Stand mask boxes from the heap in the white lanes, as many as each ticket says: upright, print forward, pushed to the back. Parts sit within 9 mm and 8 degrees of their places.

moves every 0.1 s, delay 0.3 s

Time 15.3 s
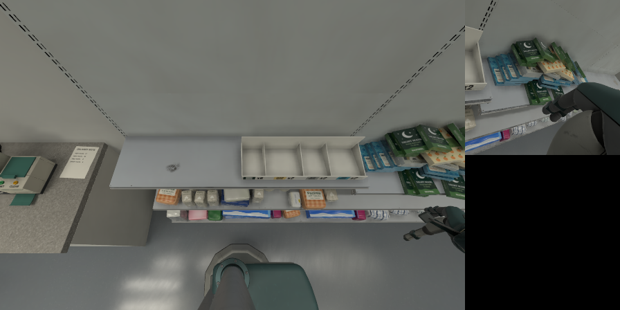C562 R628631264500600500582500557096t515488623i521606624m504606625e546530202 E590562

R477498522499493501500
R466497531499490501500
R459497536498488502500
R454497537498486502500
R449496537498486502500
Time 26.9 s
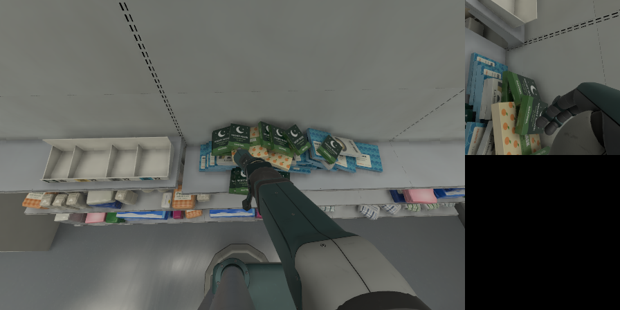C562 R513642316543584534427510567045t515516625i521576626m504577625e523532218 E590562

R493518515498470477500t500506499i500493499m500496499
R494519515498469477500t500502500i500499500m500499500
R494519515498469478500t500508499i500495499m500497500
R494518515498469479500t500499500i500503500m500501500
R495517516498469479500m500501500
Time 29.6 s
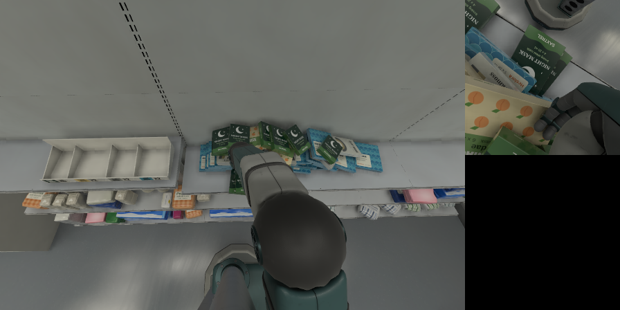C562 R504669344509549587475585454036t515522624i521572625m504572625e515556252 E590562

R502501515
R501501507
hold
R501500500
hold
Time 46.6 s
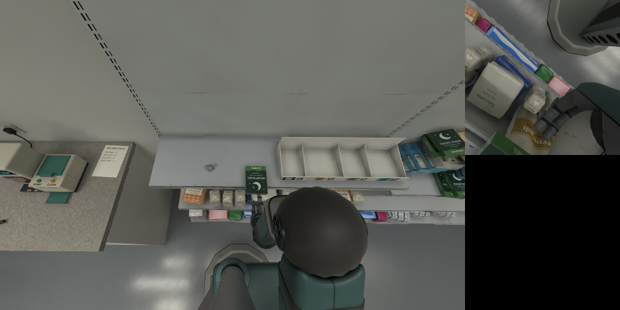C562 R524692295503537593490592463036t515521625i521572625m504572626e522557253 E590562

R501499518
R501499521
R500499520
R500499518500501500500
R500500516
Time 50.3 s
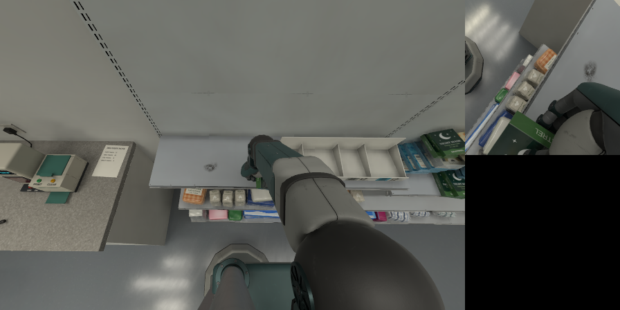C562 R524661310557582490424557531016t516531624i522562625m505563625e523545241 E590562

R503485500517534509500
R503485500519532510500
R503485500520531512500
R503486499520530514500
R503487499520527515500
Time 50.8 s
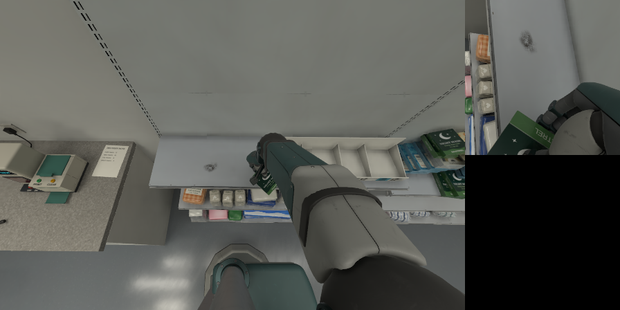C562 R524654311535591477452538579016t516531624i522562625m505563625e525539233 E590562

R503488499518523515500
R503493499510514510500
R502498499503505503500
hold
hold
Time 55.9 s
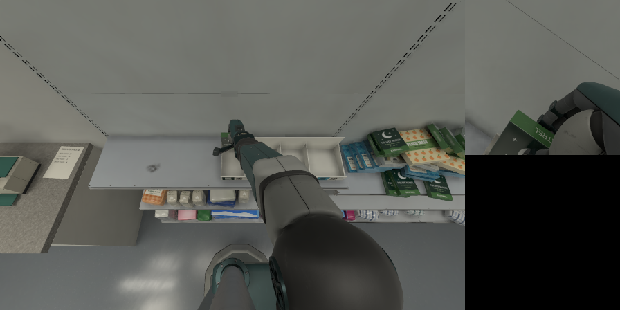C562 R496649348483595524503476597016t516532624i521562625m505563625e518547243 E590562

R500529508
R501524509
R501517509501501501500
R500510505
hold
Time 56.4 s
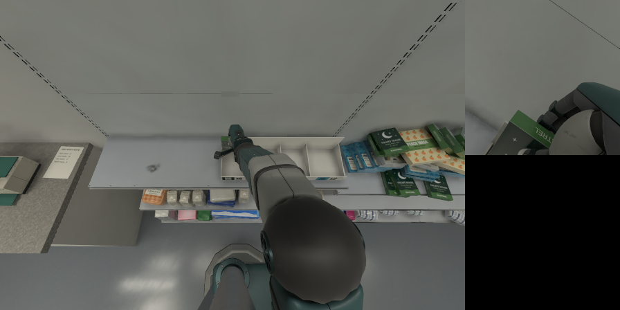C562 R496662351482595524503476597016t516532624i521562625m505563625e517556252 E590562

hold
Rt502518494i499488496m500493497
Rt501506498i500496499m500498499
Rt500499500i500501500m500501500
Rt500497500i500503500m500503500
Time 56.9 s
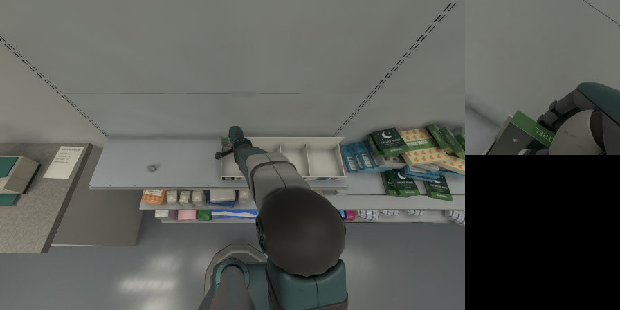C562 R496665354482595525504475597016t516531624i521562625m505563625e517558254 E590562

Rt500496500i500505500m500505500
Rt500494500i500506500m500506500
Rt500496500i500504500m500503500
Ri500501500
R501498499500499499500
R501492499504496495500
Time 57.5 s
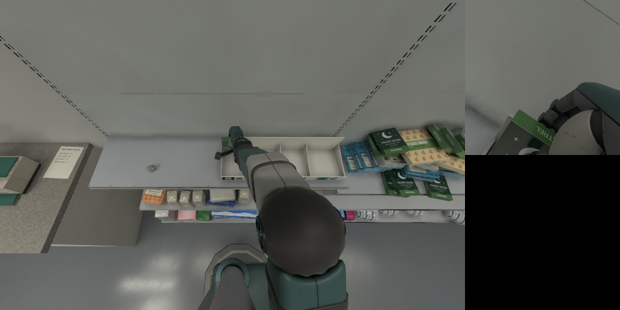C562 R496665354482595525504475597029t515525624i521569625m504569625e517558254 E590562

R501486498509493492500
R500487497518495495500
R500490498525498501500
R500495499518500503500
R500499501
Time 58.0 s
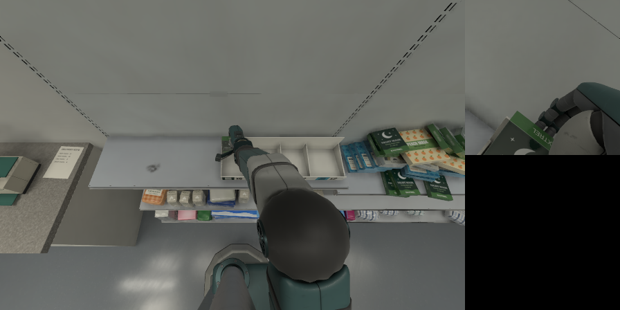C562 R496662353487594530497469595030t515524624i521569625m504570625e517556252 E590562

R500500503
R500499502
R502495492
R505490479499500499500
R510483467496500498500
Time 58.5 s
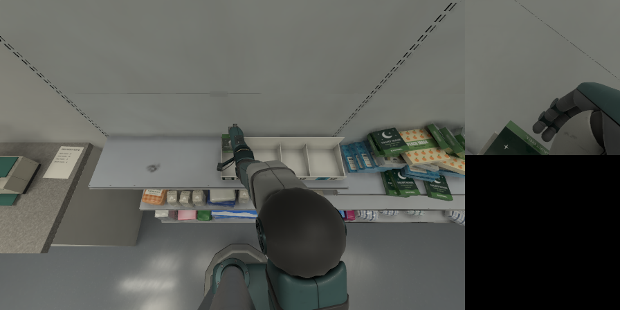C562 R496659355485584551496447585030t515524624i521569625m504570625e517558254 E590562

R513479459493500497500
R516478454491500496500
R518477452489501496500
R518476451488501496500
R518476451488500495500
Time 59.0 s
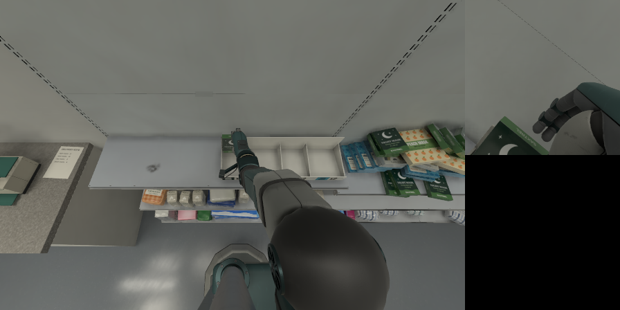C562 R501652339488588546495454588030t515524624i521569625m504569625e520544239 E590562

R518476451488500495500
R518477453488501496500
R516480459489501497500
R513484466491501497500
R508491481
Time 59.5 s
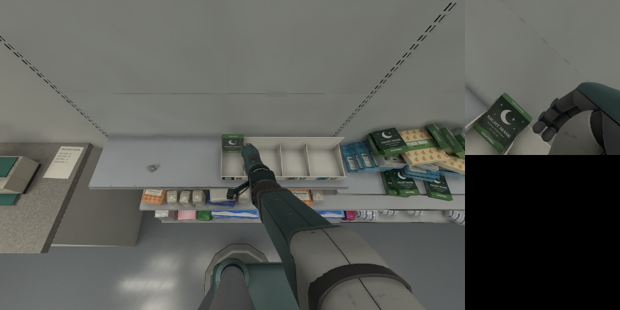C562 R510640315495596529493471595030t515524624i521569625m504569625e524531216 E590562

R504497494497500499500
R501500500
hold
hold
B506500500
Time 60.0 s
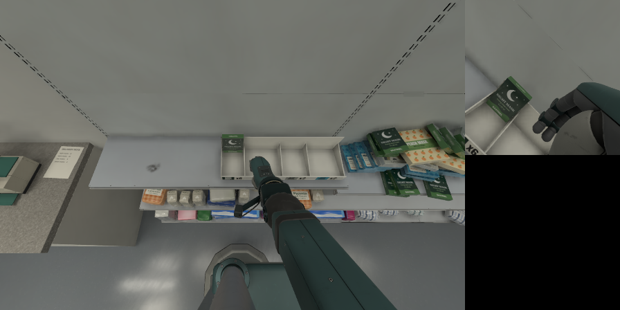C562 R515634301499598517493483598030t515524624i521569625m504569625e526527199 E590562

B516500500
B527500500
B537500499
B547500499
B555500499
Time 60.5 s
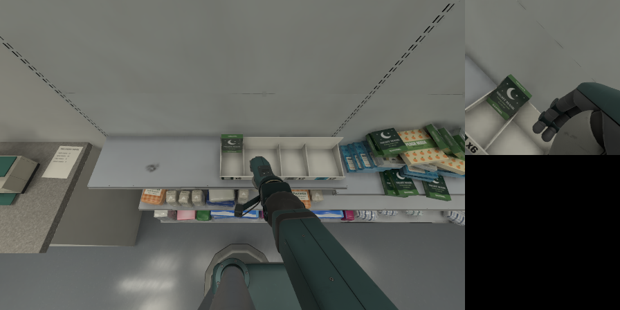C562 R516634300499599516493484598030t515524624i521569625m504569625e529527199 E590562

B560500500
B564500499
B567500499
B566500499
B564500500
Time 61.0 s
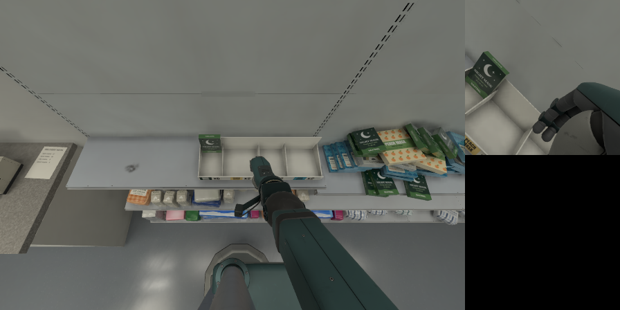C562 R515634300499599516493484598030t515524624i521569625m504569625e526527199 E590562

B560500499
B554500499
B546500499
B537500500
B527500500
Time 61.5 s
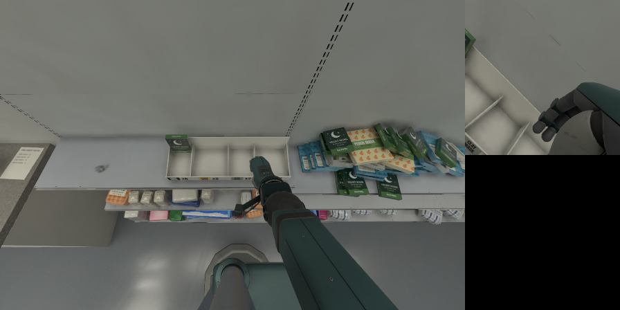C562 R515634300499599516493484598030t515524624i521569625m504569625e528527199 E590562

B516500500
hold
hold
R514501500501504500500 B500500500
R534501500502509500500
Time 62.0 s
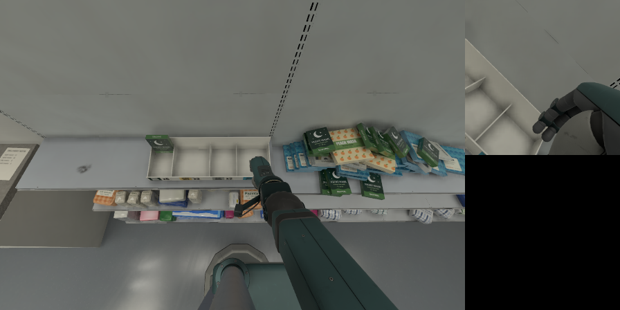C562 R515634300499599516493484598030t515524624i521569625m504569625e525527199 E590562

R551502499502512500500
R558503499503514500500
R560503500503515499500
R563503500503516499500
R566503499503516499500
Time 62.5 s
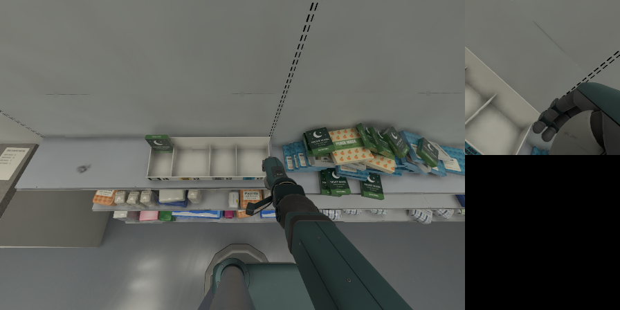C562 R527634300500598519504481598030t515524624i521569625m504569625e527527198 E590562

R566503499503515498500
R563503499503514498500
R558503499502513498500
R550502499502510498500
R542502498502508498500
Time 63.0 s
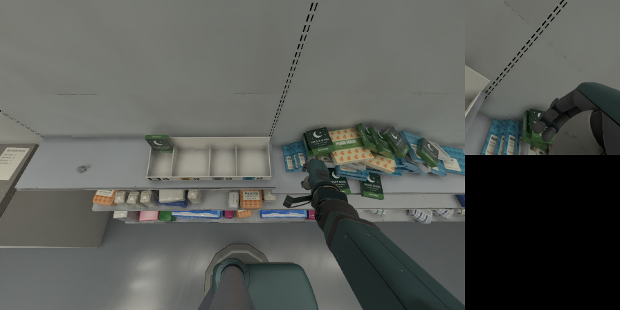C562 R560636301507597523531476592030t515524624i521569625m504569625e531528203 E590562

R525501498
R509500498500502499500
hold
hold
hold
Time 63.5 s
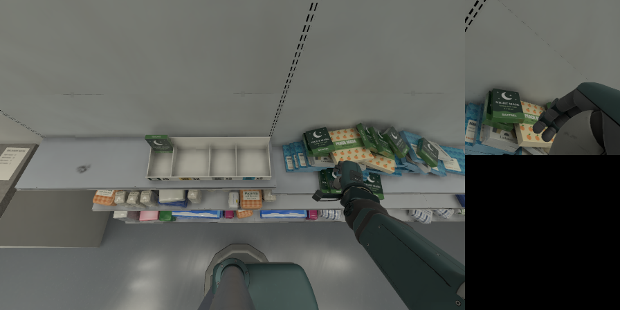C562 R583637301513596525545472585030t515524624i521569625m504569625e537530209 E590562

R501500500500500500500
R502502503502503504500t500497500i500503500m500503500
R504506507504510511500
R508512512506516519500
R512516516508521524500
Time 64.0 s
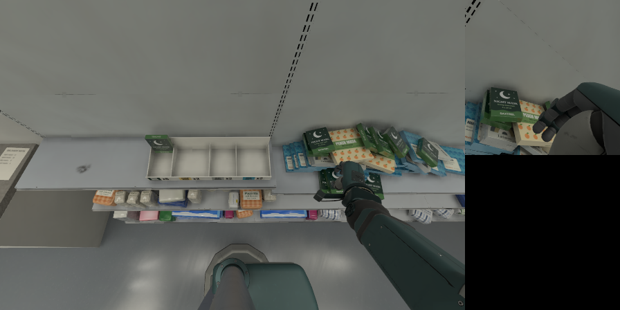C562 R583637301513596525546472584030t515524624i521569625m504570625e538530210 E590562

R514518517509524526500
R515518517509525526500
R515519517510526526500
R515520517510527526500
R514520517509527526500
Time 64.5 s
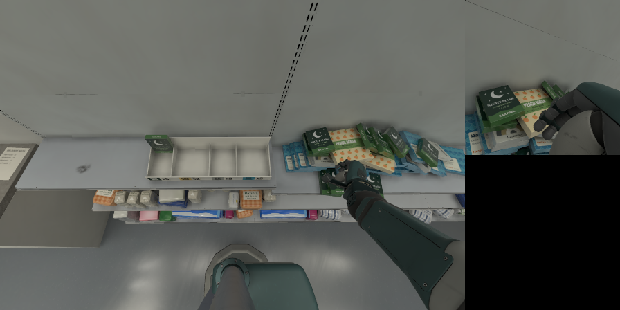C562 R587644308489593536577485562036t515522624i521572625m504572625e544534218 E590562

R514520517509528526500
R514520517509528525500
R514520517509529525500
R513520518508529525500
R512520519508529524500
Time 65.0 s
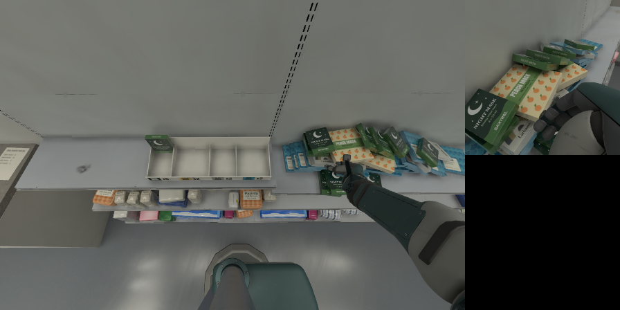C562 R593654319472574561596523517036t515522624i521572625m504572625e552542231 E590562

R512520518508530523500
R512520518507530523500
R511520519506530522500
R511519519506529521500
R509519518505525518500
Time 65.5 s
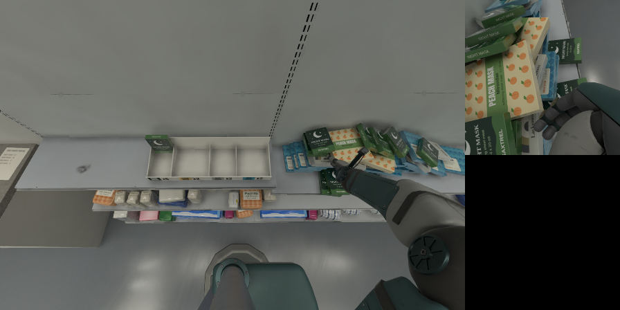C562 R601665331486549586568568472036t515522624i521572625m504572625e558556244 E590562

R506520518503518513500
R503516514502511508500
R502508506
hold
R500499499
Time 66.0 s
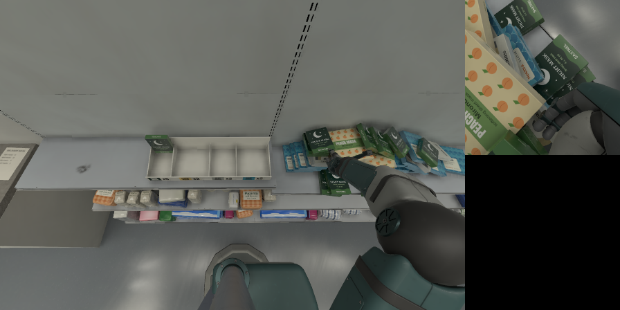C562 R606676342511541590527586457036t515522624i521572625m504572625e561567253 E590562

R500499500500500500500
hold
hold
R500499509
R500498518500499500500
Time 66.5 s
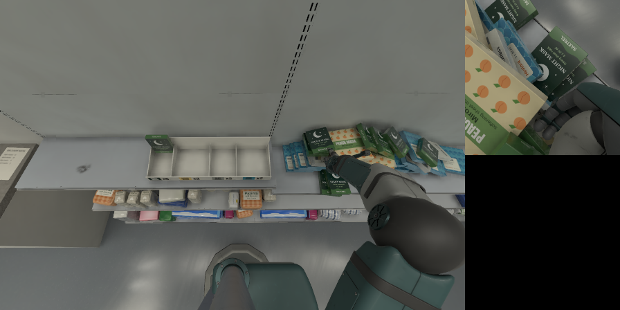C562 R607677343512541590525587457036t515522624i521572625m504572625e561568253 E590562

R499499522
R499500520500499500500
R499501511500499500500
hold
hold
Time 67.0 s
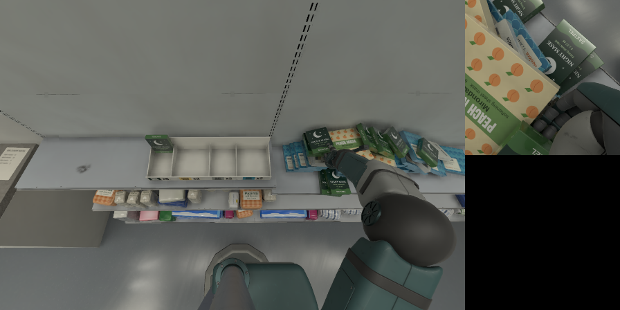C562 R606676350511541591525587458036t515522624i521572625m504572625e561573256 E590562

Rt500505500i500495500m500496500
hold
Ri500495500m500496500
Rt500504500i500495500m500496500
Ri500495500m500496500
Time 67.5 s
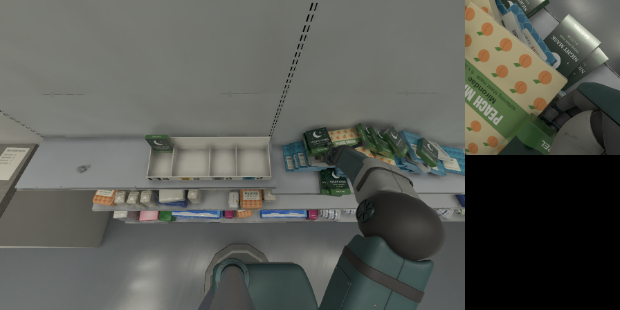C562 R606677352510542590525587457034t515522624i521571625m505572625e561573257 E590562

Rt500503500i500495500m499496500
Rt500499500i500499499m499496500
R500499500t500508498i499494498m500499499
Rt502518495i499489496m501496498
Rt503526491i499484494m501494497
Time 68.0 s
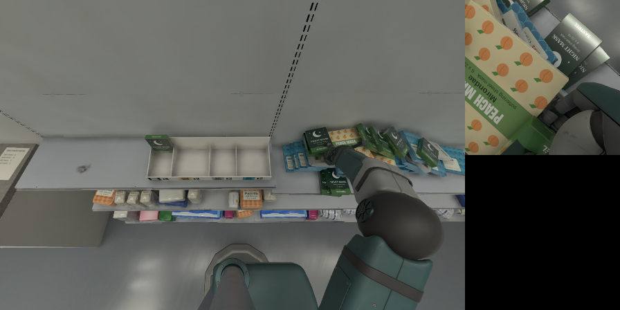C562 R606677352510541591525587458022t515528624i521564626m504565625e560573257 E590562

R500497499t503523491m500493497
R497485496t502523492i499483494m500492497
R494470493500499500500
R494456487
R496449481499499499500
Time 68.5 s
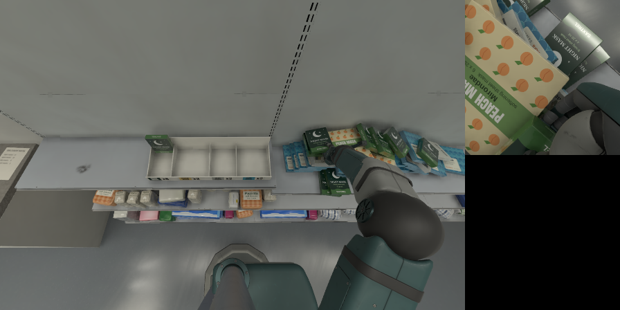C562 R606675352510541591525587458017t515531623i521563625m504564624e560571256 E590562

R496447475496493496500
R495451472492486493500
R494461475488478491500
R495473480486472489500
R498485487485469489500
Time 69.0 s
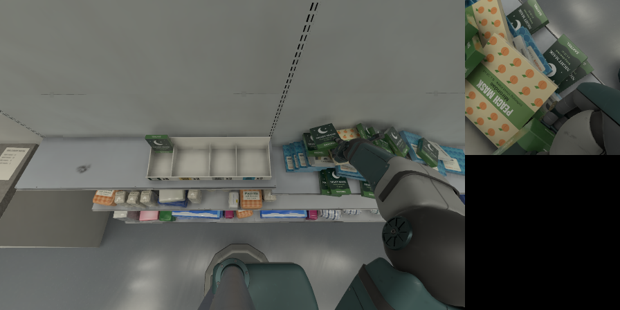C562 R603651342505544590532584457017t514531624i520561625m504563624e554551242 E590562

R500491493485468490500
R500493496486467491500
R499494496487467492500
R499494496487466493500t504523491i500485495
R499495497488466494500
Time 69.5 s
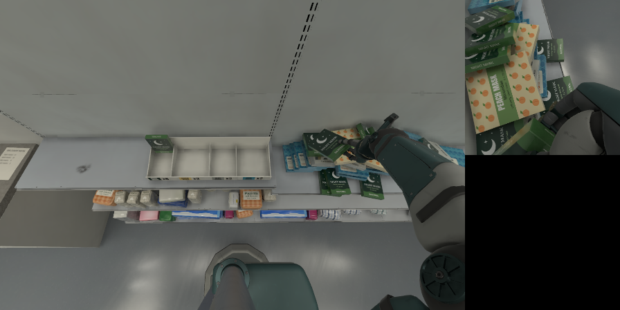C562 R601641334475565572565566463017t514531624i520561625m504563624e554547237 E590562

R498495497488466495500
R498495497489466496500
R497495497490465497500
R497495497490465498500
R497495498491465499500
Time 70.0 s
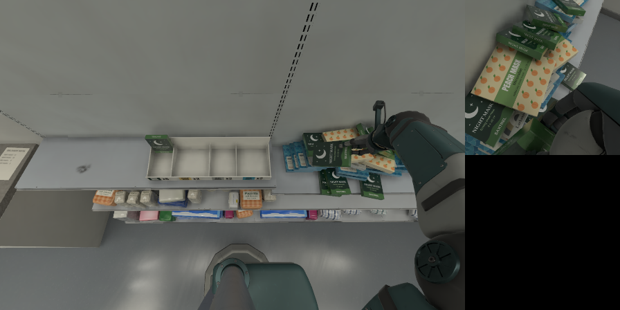C562 R599639330450584524586550503017t515531624i522561625m504563624e558552241 E590562

R496496497491464499500
R494497493492464500500
R493498489492465501500
R491498480493467502500
R489499475494471502500
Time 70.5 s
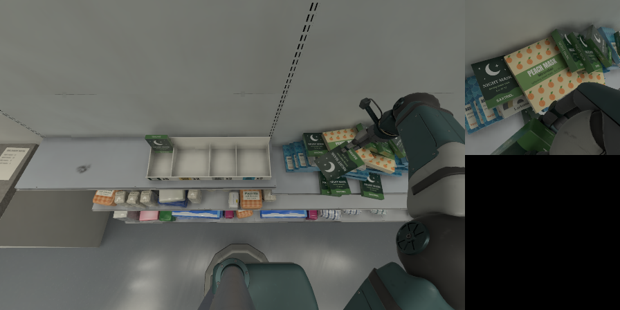C562 R598637326454585475570552548017t515531624i522561625m504564624e560559246 E590562

R492499482496482502500
hold
hold
hold
R500500499500500500500
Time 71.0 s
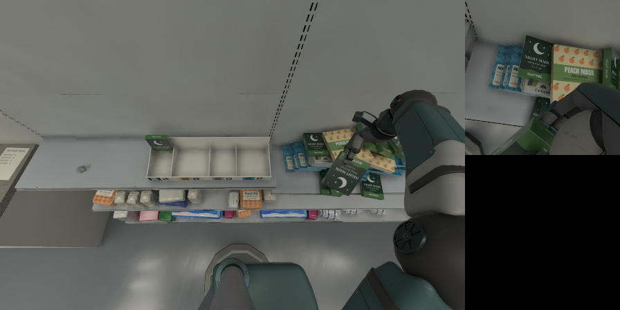C562 R594636316470580448540560570017t515531624i522561625m504564624e559557246 E590562

B496500500
Rt505523492 B489500500
B481500500
B474500501
B467500501
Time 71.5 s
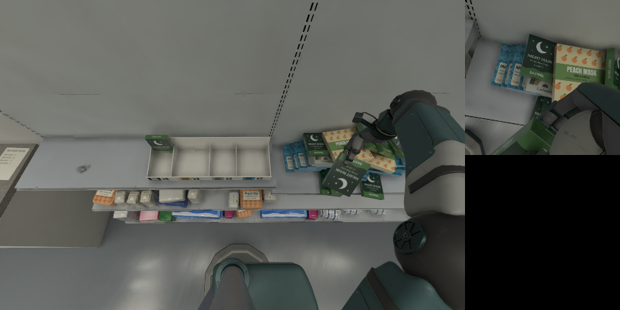C562 R594636316470580448540560570017t515531624i522561625m504564624e557557246 E590562

B460500501
B454500501
B448500501
B443500501
Rt503524491m500494498 B439500501
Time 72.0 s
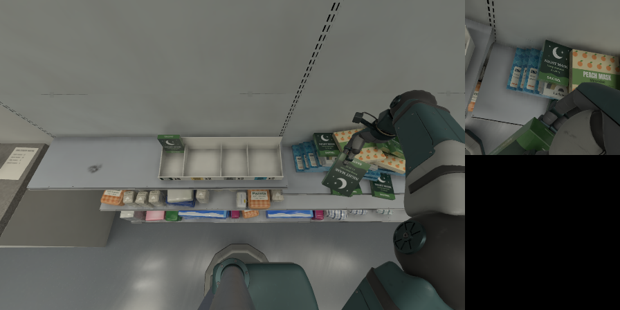C562 R594636316470580448540560570017t516531624i522562625m504563624e558557246 E590562

B435500501
B432500501
B430500502
B429500502
B429500502
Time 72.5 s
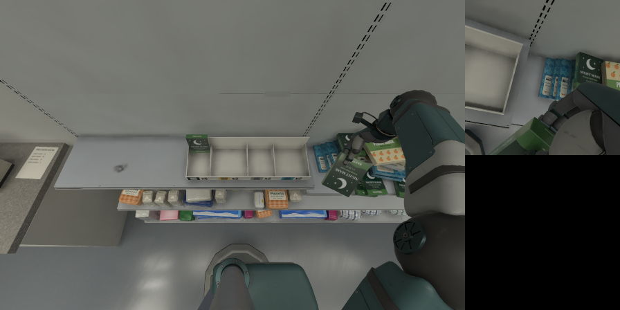C562 R594636316470580448540560570017t516531624i522562625m504563624e555557246 E590562

B428500501
B430500501
B432500501
B435500501
B440500501
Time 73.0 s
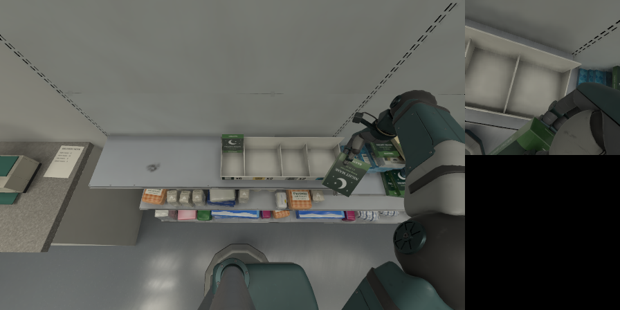C562 R594636316470580448540560570017t516531624i522562625m504563624e555557246 E590562

B444500501
B449500501
B454500501
B461500501
B468500501
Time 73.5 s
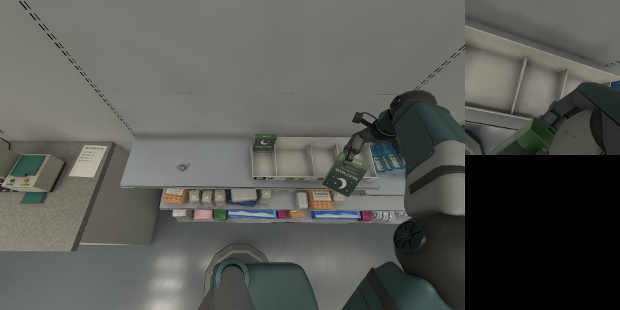C562 R595636316470580448540560570017t516531624i522562625m504563624e557557246 E590562

B475500501
B482500500
B490500500
hold
hold
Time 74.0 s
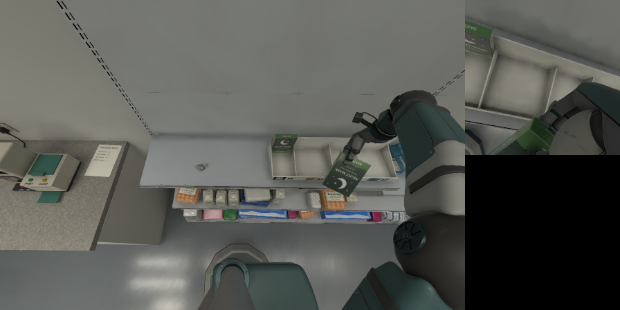C562 R595636316471580448540560570017t516531624i522562625m504563624e559557245 E590562

R486507501500498500500t502524491
R467514502499495500500t502521492i499487495m500495498
R453518504498492501500t502519493i499488496
R447522505498491501500t502517494i499489496m500496498
R445525505498490501500i499490497m500496499
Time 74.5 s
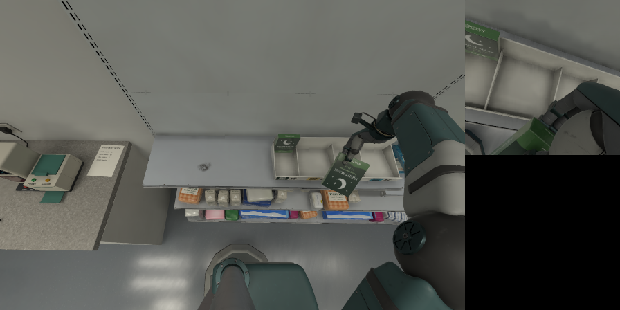C562 R592638316471580448539560570017t515531624i522562625m504563624e557557246 E590562

R444525504499490501500t502516495
R442525504499490500500t502515495i499491497
R442525504498490500500
R443525504498490500500
R443526505498489500500t502514496
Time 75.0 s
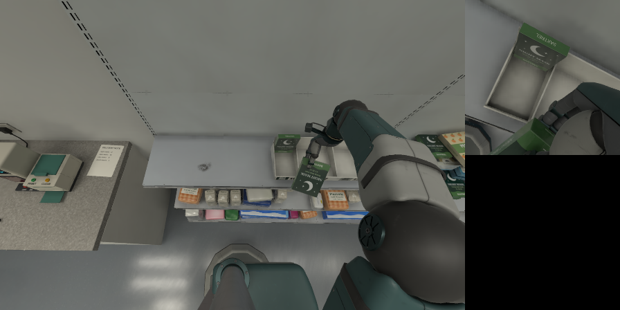C562 R561651319481578440524563574017t515531624i521562625m504564625e543555250 E590562

R444525505498489500500
R443525504498490500500
R445526505499490500500
R450528506499491500500
R467533511499494500500
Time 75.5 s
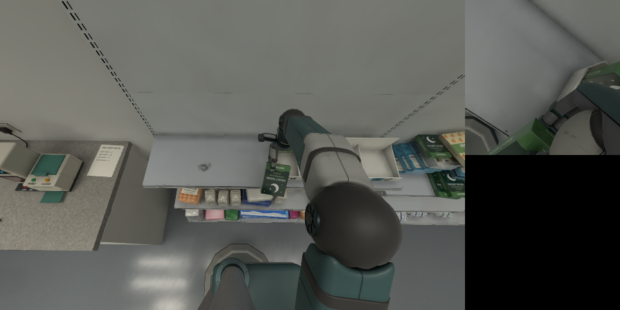C562 R533664321492576435510565575017t515531624i521562625m504564625e532560256 E590562

R486536515
R497532515
R501524511
R501513506501500500500
R501505502t500514496
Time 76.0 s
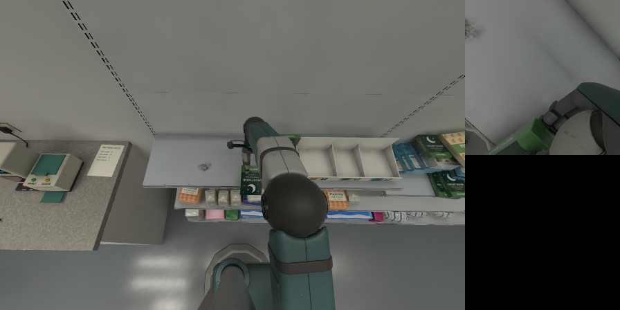C562 R512682326501574433500567574017t516530624i521562625m504563625e521578266 E590562

hold
hold
R501501502t500511497i500492498m500496498
R501502505t500504499i500497499m500499499
R501503508t500499500i500501500m500501500
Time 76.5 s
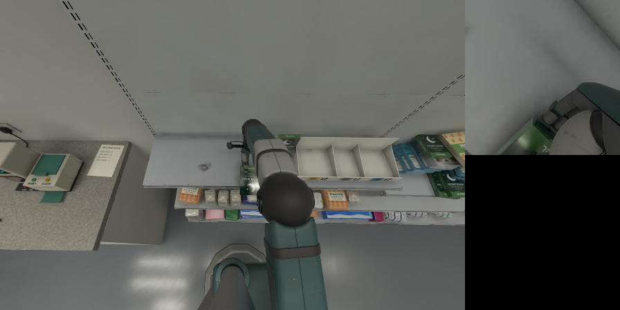C562 R512687329501574432500568574020t515530624i521564625m504564626e521582268 E590562

R501502511t500498500i500503500m500503500
R501501512t500497500i500504500m500505500
R501499512t500495500i500507499m500507499
R501493508t500494500i500507499
R500484504t500497501i500504500m500502500
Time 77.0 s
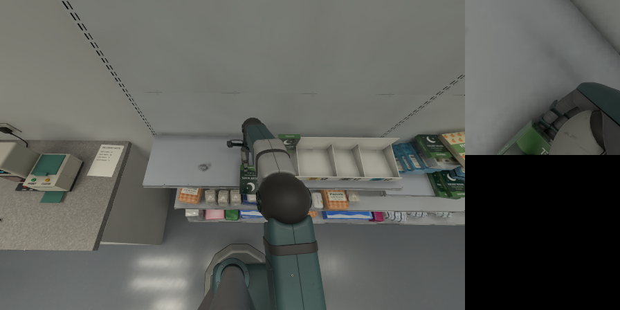C562 R512688333501574433500567574027t515525624i521567626m504567626e521586270 E590562

R500476498501498500500i500501500
R500471492501494501500t500501500i500498500
R500476482503483501500
R499485474505472502500
R499492469506466502500
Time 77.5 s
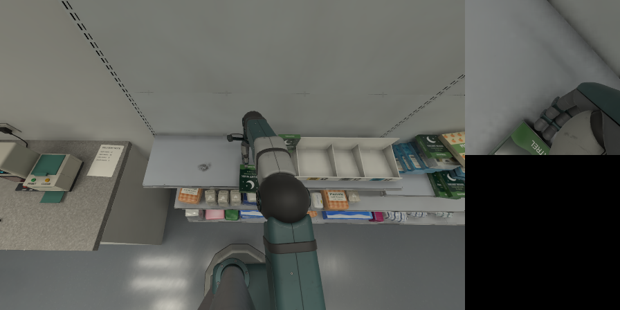C562 R512680335502575434498566575038t515520625i521574625m504573625e521581268 E590562

R500496467507464501500
R500498468507464500500
R500500471506464499500
R500501475506464498500
R500502479507464498500
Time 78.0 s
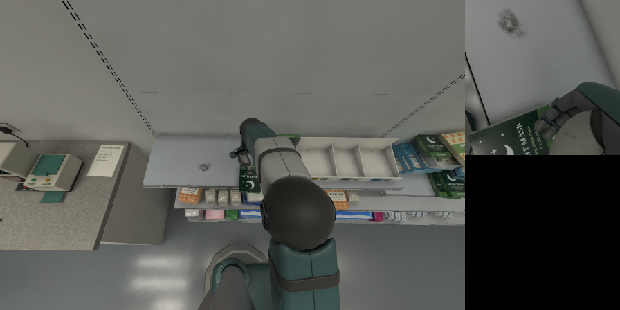C562 R513674323530581449460559570036t515521624i521572625m504573625e520564259 E590562

R500504481507464497500
R501505482507464496500
R502504483508464495500
R502504483508464494500
R502505482508465493500
